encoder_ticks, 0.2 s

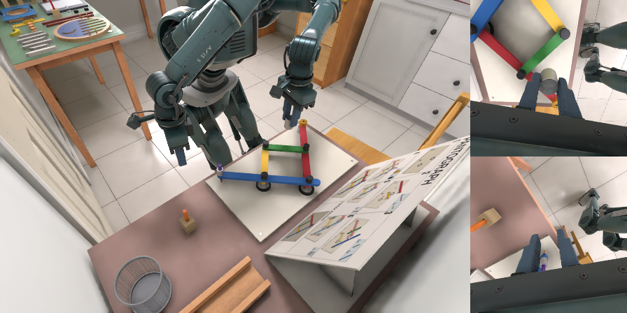R joints 131 -5 108 133 64 55 12, 210 -458 118, 0 0 -100, -82 57 -1, 26. L joints 105 -18 -97 65 -72 85 144, 393 -177 137, 0 0 -100, -89 46 0, 26. Torso joints 406. Base. Camera 590 -755 634, -38 55 -75, 83 56 0
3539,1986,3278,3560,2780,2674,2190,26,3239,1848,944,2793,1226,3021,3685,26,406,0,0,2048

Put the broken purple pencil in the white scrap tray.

3540,1987,3277,3561,2781,2673,2187,26,3239,1847,943,2793,1226,3021,3686,0,406,1,4,2110
